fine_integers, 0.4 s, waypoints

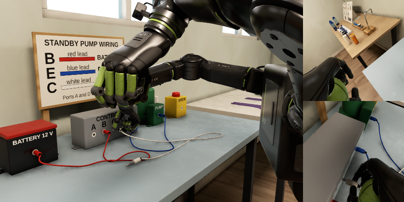R 598 -193 39, 43 11 -90, -41 -86 -30, 2, tips 16 34 106, 18 57 108, 6 45 63, -10 43 57, -22 42 51. L 391 291 253, 12 -8 -99, -58 -82 0, 12, tips 17 -27 106, 18 -66 108, 7 -43 74, -10 -40 66, -21 -39 59. Base. Camera 231 699 352, 25 -95 -19, -97 -25 0
59777,-19275,3895,-27731,7019,-5833,158,1646,3428,10571,1846,5696,10753,638,4475,6307,-975,4269,5675,-2150,4166,5146,39133,29080,25295,29479,-9359,2082,1219,1684,-2738,10640,1756,-6593,10767,667,-4322,7401,-964,-3995,6598,-2128,-3926,5909,0,0,0

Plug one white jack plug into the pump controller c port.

61191,-20130,3965,-27702,7035,-5905,0,1946,5028,9771,2146,4096,9753,635,4453,6323,-1075,4369,5575,-2150,4166,5046,39109,29032,25316,29488,-9363,2069,1228,1685,-2732,10641,1728,-6646,10730,668,-4378,7341,-967,-4000,6613,-2069,-3954,5880,-16,10,2
